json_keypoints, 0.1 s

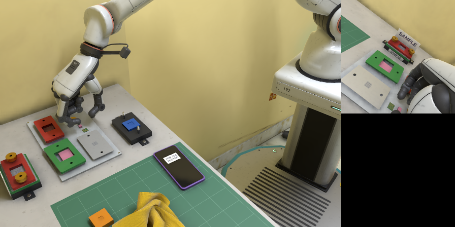R 670 -443 836, -3 7 -100, 99 -13 -4, 13, tips 24 42 155, 24 91 157, 9 62 105, -14 57 94, -30 56 84. Camera 1086 258 1449, -60 -53 -60, -66 75 0
{"arm": {"points": [674.4, -451.2, 955.9, 653.9, -440.6, 837.0, 686.9, -445.0, 835.6], "thumb": [23.9, 41.6, 154.8], "index": [24.5, 90.5, 156.7], "middle": [9.1, 62.0, 105.1], "ring": [-14.1, 57.0, 94.2], "little": [-30.3, 55.6, 84.0]}}

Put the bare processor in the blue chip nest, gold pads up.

{"arm": {"points": [677.8, -454.3, 952.4, 659.7, -442.4, 833.4, 690.4, -446.3, 832.3], "thumb": [23.9, 43.6, 154.8], "index": [24.5, 89.5, 156.7], "middle": [9.1, 62.0, 106.1], "ring": [-14.1, 57.0, 93.2], "little": [-30.3, 55.6, 85.1]}}
